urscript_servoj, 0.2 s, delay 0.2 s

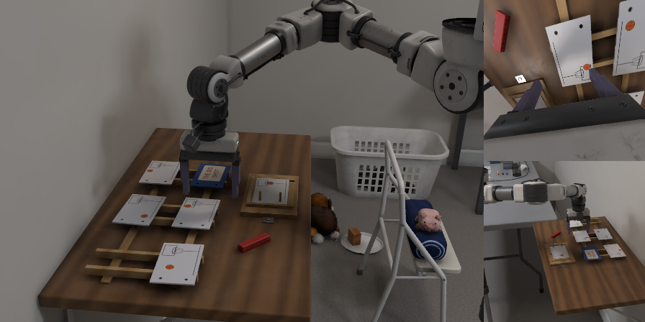R joints 29 102 -103 106 -81 75 -35, 692 182 66, -1 -1 -100, 94 33 -1, 91. Torso joints 594. Base. Camera 134 1143 604, 41 -82 -39, -89 -46 1
servoj([0.5108, 1.7781, -1.7944, 1.8492, -1.4190, 1.3099, -0.6135])
rq_move(43)
set_torso([0.594])
set_base([0.000, 0.000, 0.0000])

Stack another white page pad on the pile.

servoj([0.4138, 1.7469, -1.8144, 1.7469, -1.4267, 1.3106, -0.6073])
set_base([0.000, 0.000, 0.0001])
